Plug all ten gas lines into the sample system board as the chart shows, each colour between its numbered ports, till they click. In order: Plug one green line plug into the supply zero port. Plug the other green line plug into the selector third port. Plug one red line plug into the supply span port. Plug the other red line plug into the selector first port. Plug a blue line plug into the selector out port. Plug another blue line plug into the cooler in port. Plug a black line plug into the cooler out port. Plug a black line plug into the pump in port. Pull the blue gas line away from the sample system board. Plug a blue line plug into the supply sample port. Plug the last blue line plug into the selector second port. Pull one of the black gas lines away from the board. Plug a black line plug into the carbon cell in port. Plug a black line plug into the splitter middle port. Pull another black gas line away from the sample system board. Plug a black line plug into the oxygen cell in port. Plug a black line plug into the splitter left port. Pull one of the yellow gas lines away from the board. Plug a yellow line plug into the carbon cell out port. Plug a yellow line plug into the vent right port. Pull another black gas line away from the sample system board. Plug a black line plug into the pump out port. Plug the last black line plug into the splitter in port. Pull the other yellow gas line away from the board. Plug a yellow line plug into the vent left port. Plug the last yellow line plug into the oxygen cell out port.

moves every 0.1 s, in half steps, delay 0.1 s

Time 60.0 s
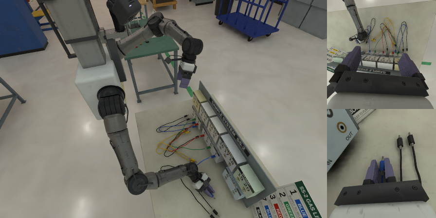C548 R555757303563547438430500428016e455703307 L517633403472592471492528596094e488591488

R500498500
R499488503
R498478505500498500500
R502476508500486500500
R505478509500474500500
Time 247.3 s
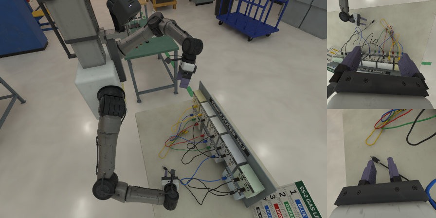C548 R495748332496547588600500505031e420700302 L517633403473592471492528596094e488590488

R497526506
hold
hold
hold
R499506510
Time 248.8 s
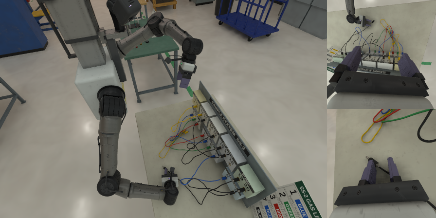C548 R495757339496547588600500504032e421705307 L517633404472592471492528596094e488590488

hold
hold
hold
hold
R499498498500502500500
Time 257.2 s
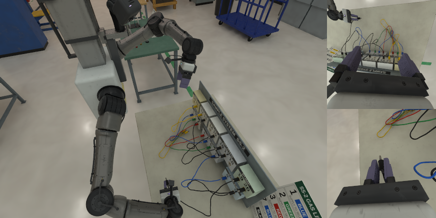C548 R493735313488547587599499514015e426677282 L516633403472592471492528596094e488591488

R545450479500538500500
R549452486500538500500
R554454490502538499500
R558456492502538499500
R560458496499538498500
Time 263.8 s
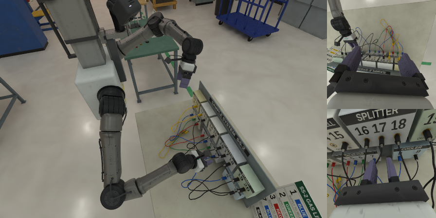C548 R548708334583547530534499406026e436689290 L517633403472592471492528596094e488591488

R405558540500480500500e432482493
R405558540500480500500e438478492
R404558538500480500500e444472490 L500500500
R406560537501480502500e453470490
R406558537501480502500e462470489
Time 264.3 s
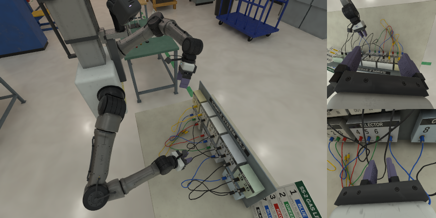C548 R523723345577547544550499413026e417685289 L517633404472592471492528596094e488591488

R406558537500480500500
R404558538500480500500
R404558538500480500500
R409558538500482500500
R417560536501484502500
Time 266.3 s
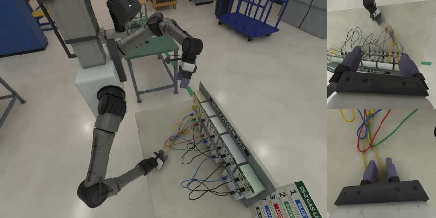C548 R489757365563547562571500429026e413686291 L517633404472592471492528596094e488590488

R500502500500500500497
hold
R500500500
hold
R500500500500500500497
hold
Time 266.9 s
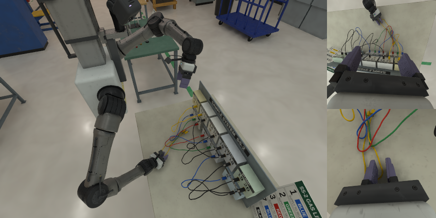C548 R489757365563547563571500429023e413686291 L517633404472592471492528596094e488590488

R500500500500500500497
hold
R500500500500500500497
hold
R500500500500500500497
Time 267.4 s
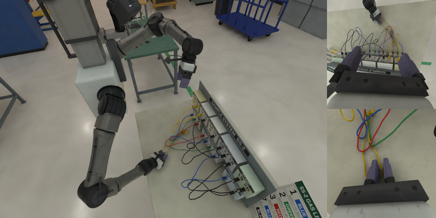C548 R489757365563547563571500429014e413686291 L517633404472592471492528596094e488590488

hold
R500500500500500500497
hold
R500500500500500500497
hold
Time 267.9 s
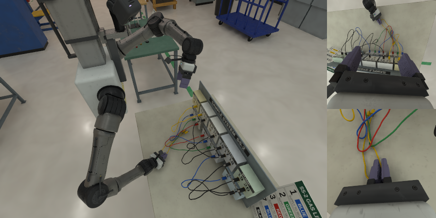C548 R489757365563547563571500429005e413686291 L517633404472592471492528596094e488590488

hold
hold
R489494493
R478488482500502500509
R468488472
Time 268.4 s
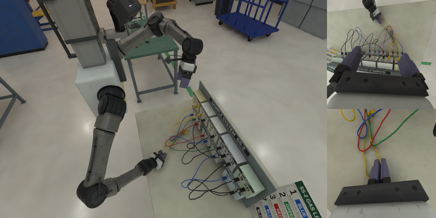C548 R488756364563547562571500429003e412685290 L517633404473592471492528596094e488590488

R462490466500502500500
R458494462500502500509
R456498458
R456500458500502500500e498456476
R456500458e507456475
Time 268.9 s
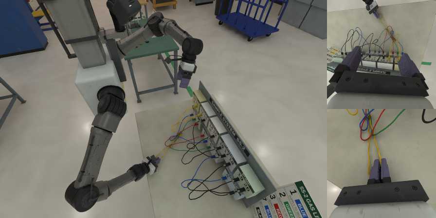C548 R477754354564547561569500428004e407676286 L516633404472592471492528596094e488590488

R456500458500502500500e504460479
R456500458500502500500e500464484
R456500458500504500500e503464485
R456498458e513464483
R457498460500502500500e513466483
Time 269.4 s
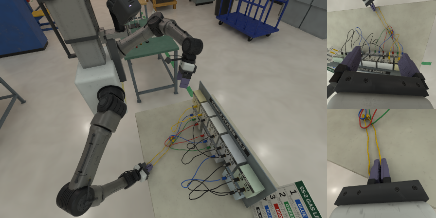C548 R465754344565547560568500426004e408665280 L517633404472592471492528596094e488590488

R457500460e530468480
R454500459500502500500e548472480
R455498457e552476482
R455500457500504500500e537482488
R453500462500508500500e524488493
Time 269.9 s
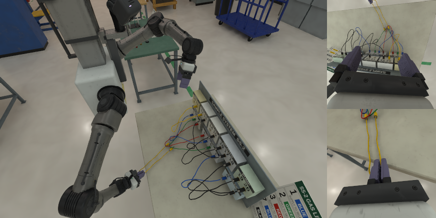C548 R453754333566547559566500425004e417657275 L517633403473592471492528596094e488591488

R447500468500514500500e506498499
R441500476498520501500e488502502
R435500498500524500500e461508508
R432500522500526500500e449520515
R437500547500530500500e452534520
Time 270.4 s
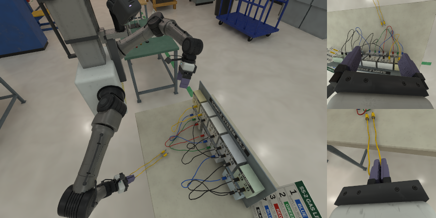C548 R437754328575547547553500415004e417656275 L517633403472592471492528596094e488590488

R448500562500530500500e459544525
R458500572500530500500e462554531
R464500578500530500500e465562536
R471500583500532500500e469568543
R479502585503532501500e460566551
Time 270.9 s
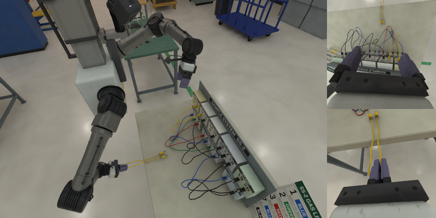C548 R425754346585547524527499404004e405669283 L517633404472592471492528596094e488591488

R488502588503530501500e442560560
R495502588500530500500e431554569
R501502587500532500500e430552579
R508502587500532500500e437552587
R510502586500530500500
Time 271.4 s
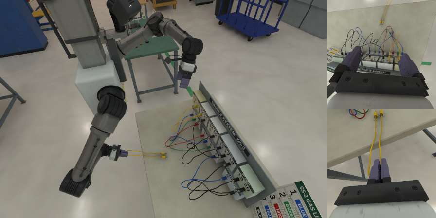C548 R424754369588547498498500400004e391685300 L517633404472592471492528596094e488591488

R508502583500530500500
R505502566500524500500
R505502545500516500522
R505500520500508500500
hold
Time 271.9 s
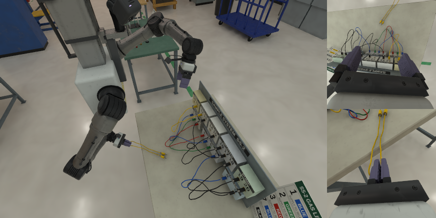C548 R426755386586547479477500403004e379695322 L517633404472592471492528596094e488590488

hold
hold
hold
hold
hold
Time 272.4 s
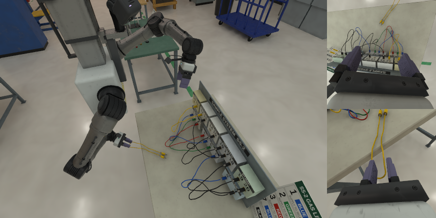C548 R426755386586547479477500403026e379695324 L517633404472592471492528596094e488590488

hold
hold
R500484500
R502468499
R520460495500506500500
R545462490500512500494
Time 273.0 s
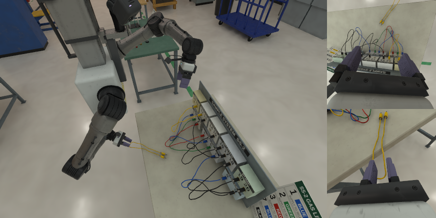C548 R426750386586547479476500403026e378694322 L517633404472592471492528596094e488590488

R577476486500520500500
R598494479500524500500
R609502477499526498500e532542523
R609502477499526498500e539546528
R609502477500528500500
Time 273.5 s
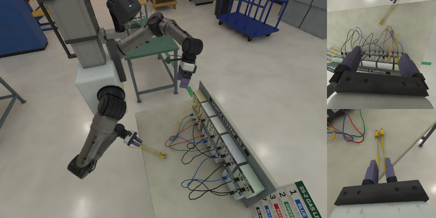C548 R449747381580547462458500409020e382699325 L517633404473592471492528596094e488591488

R607504478500526500500
R601506479500524500500
R589512479500520500500
R558522485500512500500
R529528490
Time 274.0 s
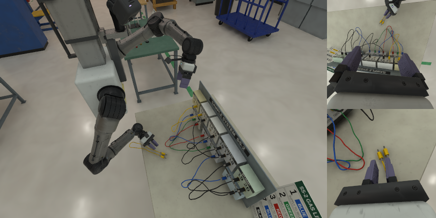C548 R475749374570547446439500420020e393711335 L517633404473592471492528596094e488590488

R509520495
hold
hold
hold
hold
Re479496519
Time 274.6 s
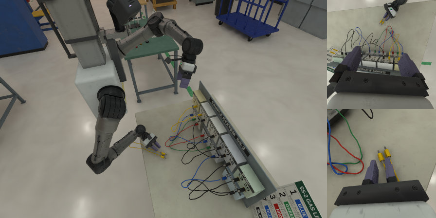C548 R478752374570547446439500421020e396712336 L517633404472592471492528596094e488590488

Re455490542
R498500504e442486556
Re445484561
R500500500e449484564
Re455482562
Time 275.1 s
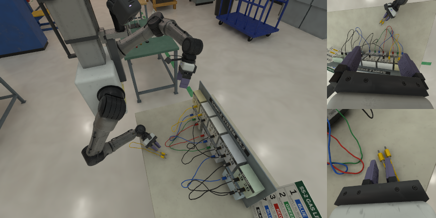C548 R478752374570547446439500421020e386710347 L517633404472592471492528596094e488590488

hold
Re488494516
hold
hold
hold
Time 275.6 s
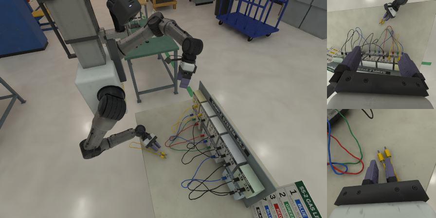C548 R478752374570547446439500421020e380707355 L517633404472592471492528596094e488591488

R508508493500502500500
R518514487
R525518483502502499500
R524520482
R515516489
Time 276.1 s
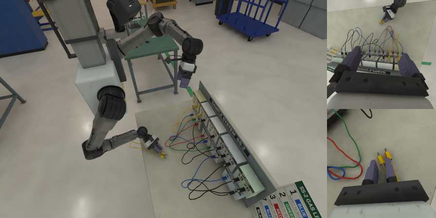C548 R481755371569547445438500422020e382709355 L517633404473592471492528596094e488591488

R505508497
R500504500
hold
hold
R500500500500500500480
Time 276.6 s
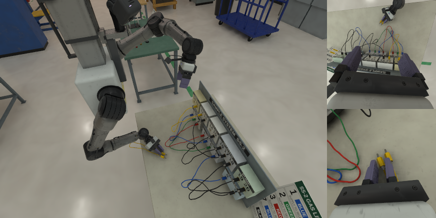C548 R483757370569547445438500422020e384710354 L517633403472592471492528596094e488591488

hold
hold
hold
hold
hold
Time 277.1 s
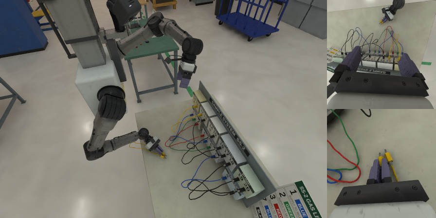C548 R483757370569547445438500422006e384710354 L517633404472592471492528596094e488591488

R498496501
R497484502
R495466507
R491446528500492500500
R485432555500482500500
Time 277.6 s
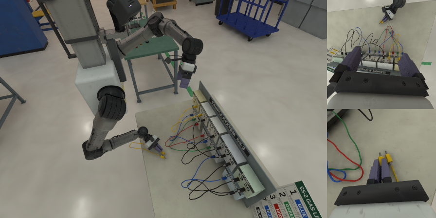C548 R482752371570547446438500421006e383709355 L517633403472592471492528596094e488591488

R481428575500476500500
R479432588499472498500
R477434593499472498500
R477436593500472500500
R483436592500472500500
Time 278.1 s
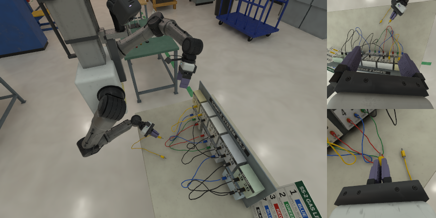C548 R477734393580547463458500409006e377705358 L517633404472592471492528596094e488591488

R492436592500472500500
R517440587500472500500e525520532
R544448578502472499500e564546523
R570460566501474497500e585556523
R583468554499474498500e587552531
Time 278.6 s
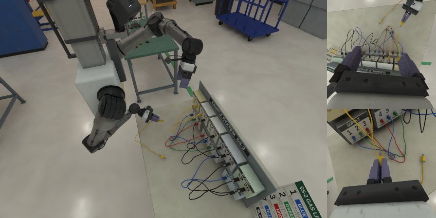C548 R481718415587547484482500402006e381709365 L516633404472592471492528596094e488590488

R587474547500474500500e587544536
R586474546500474500500e590538534
R587474545500476500500
R588474546500476500500
R587474545501476502500
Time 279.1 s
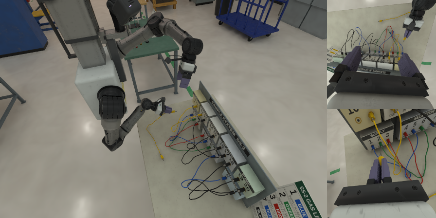C548 R504711427588547503504500400006e405721374 L517633403473592471492528596094e488590488

R586474546501474502500e624520508
R585476544502476499500e634514493
R582480539500478500500
R564494528500486500500
R542504517
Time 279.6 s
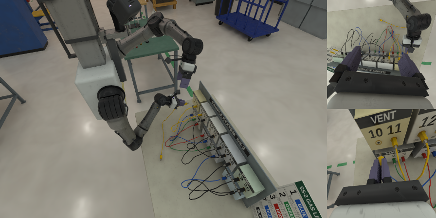C548 R527705438585547522525500403006e437725376 L517633403473592471492528596094e488590488

R519506505
hold
R500500500
hold
R503500501
R515502503500502500500
R529502507500504500500
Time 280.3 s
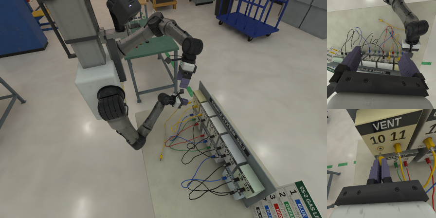C548 R531706440585547523526500403006e443724377 L517633404472592471492528596094e488590488

R527500508
R516500505
R511500503
R514500504
R515498505
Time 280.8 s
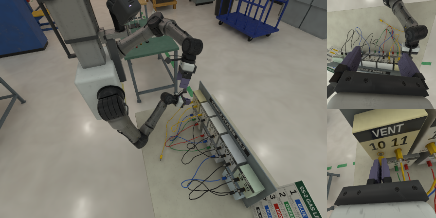C548 R536707441586547521524500403006e447724379 L516633403472592471492528596094e488590488

hold
hold
hold
R503500501
R500500500502500499522
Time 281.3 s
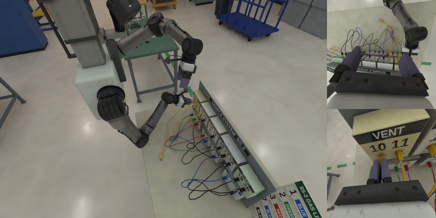C548 R537707441585547521524500403006e448723380 L516633403472592471492528596094e488590488

R498500501
hold
hold
hold
hold
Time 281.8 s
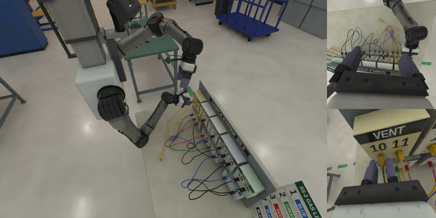C548 R537706441586547521524500403027e447723379 L517633404472592471492528596094e488590488

hold
R504500500
R510500501500498500500
R514500504500496500500e508498502
R512500505
R506500503
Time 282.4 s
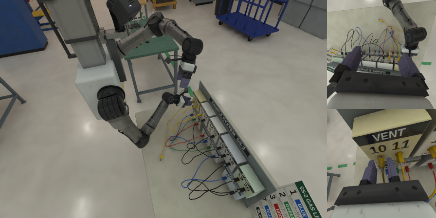C548 R538707442585547523525500403028e449723379 L517633403473592471492528596094e488590488

hold
hold
R500500500500500500472
hold
hold
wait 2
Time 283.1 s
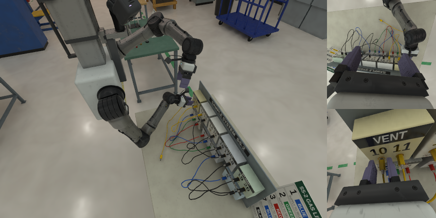C548 R539707442585547523526500403025e449723380 L517633404472592471492528596094e488590488

hold
hold
hold
R505498502
R516494505
R526492506
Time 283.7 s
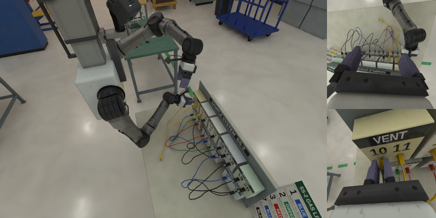C548 R539707442585547523526500403015e450723380 L516633403472592471492528596094e488590488

R530492508e533496497
R532492507e536496491
R526492506e534494487
R524492505502500495500e524496489
R515494503
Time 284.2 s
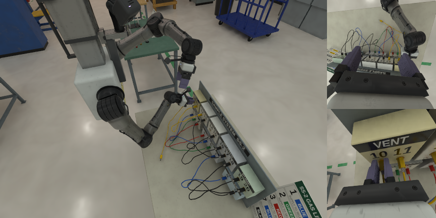C548 R541706442584549523526500403015e455722379 L516634403472591471492528596094e488591488

R510496501
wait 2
R511496503
hold
R508498502501500497510
R503500501501500497504
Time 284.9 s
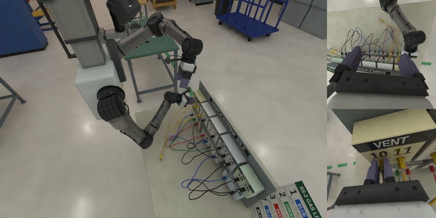C548 R541706442585548523526500403015e455722377 L516633403472592471492528596094e488591488

R500500500501500497507
hold
hold
hold
R495492498500500500509
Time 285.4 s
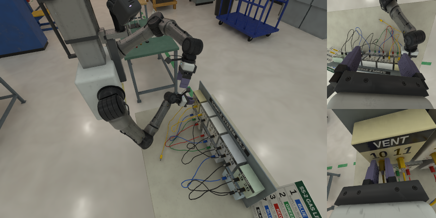C548 R541706442585547523526500403019e455723377 L517633404472592471492528596094e488591488

R486478496
R476472486500508500500
R466474469500520500500
R457488453500530500500
R456506442500536500500e435508507
